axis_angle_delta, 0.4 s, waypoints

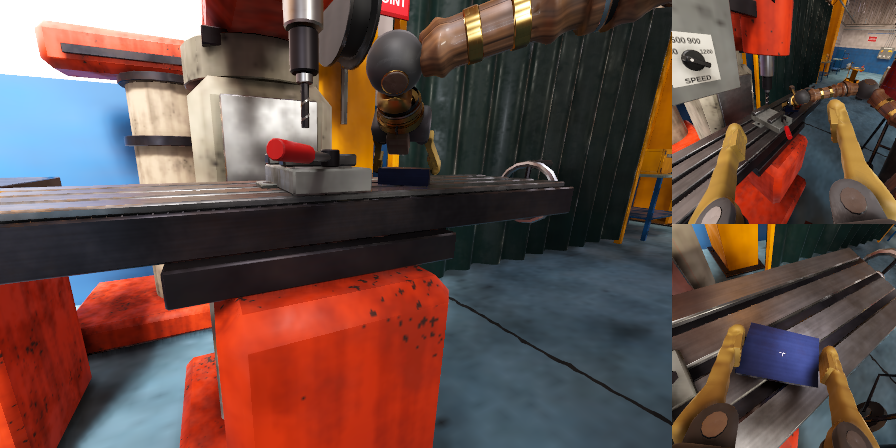R 625 -382 999, 56 -55 -61, -70 -71 0, 91. L 360 113 1260, 57 -82 -7, -77 -56 32, 100. Camera 173 -38 1017, 89 -40 -24, -41 -91 1

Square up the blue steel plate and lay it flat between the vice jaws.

right position: -0.1 0.4 2.0; rotation: 0.01 0.04 1.00 2.8; gripper: 8.1
left position: 0.0 0.0 0.0
